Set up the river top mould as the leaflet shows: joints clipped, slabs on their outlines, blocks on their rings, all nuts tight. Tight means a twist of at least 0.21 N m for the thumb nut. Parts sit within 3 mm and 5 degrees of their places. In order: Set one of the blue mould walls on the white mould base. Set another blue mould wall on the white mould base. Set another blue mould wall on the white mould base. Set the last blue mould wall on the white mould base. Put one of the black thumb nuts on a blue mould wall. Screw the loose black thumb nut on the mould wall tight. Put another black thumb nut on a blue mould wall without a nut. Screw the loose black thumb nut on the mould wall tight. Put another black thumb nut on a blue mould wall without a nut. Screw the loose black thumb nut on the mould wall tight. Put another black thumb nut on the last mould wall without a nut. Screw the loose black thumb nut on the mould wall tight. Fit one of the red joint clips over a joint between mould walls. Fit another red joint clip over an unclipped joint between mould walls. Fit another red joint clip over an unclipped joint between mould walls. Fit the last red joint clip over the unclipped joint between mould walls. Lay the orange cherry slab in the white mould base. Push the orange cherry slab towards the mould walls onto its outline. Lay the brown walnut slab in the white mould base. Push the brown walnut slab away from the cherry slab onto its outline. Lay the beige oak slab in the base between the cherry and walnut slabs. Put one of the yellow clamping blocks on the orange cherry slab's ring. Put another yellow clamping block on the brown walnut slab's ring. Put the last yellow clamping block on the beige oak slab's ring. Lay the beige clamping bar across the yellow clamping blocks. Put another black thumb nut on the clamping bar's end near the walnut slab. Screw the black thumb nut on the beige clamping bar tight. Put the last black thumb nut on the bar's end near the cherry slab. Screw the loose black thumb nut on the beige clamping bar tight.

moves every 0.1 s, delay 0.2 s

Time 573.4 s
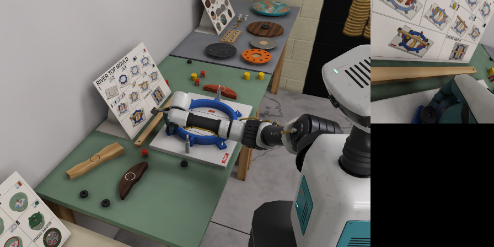C538 R480727538500600500463500593017t517524624i515569626m506545569r490541562l478540556e559686473

Rt484507500i516493500
Rt488509500i511491500
Rt497510499i503491499
Rt506512499i496489498
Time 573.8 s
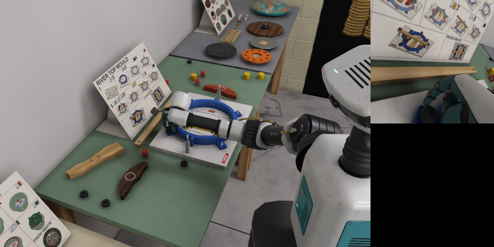C538 R480727538500600500463500593010t499529625i532564626m506545569r490541562l478540556e559686473

Rt510512498i493488496
Rt511507500i493490497
Rt511507499
Rt511507499i493491497
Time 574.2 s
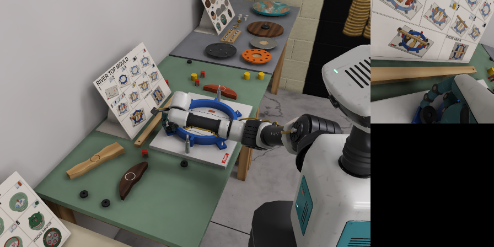C538 R480727538500600500463500593003t501534624i529560626m506545569r490541562l478540556e559686473

Rt512508498i493491496
Rt513508498i493491496
Rt514510497i493490496
Rt513511496i493489496
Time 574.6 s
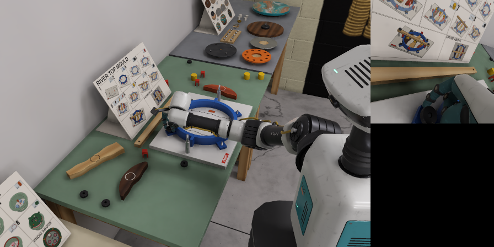C538 R480727538500600500463500593008t505530625i525563626m506545569r490541562l478540556e559686473

Rt512512496i494488496
Rt510514496
Rt504500500i497500500
Rt503497500i499503500
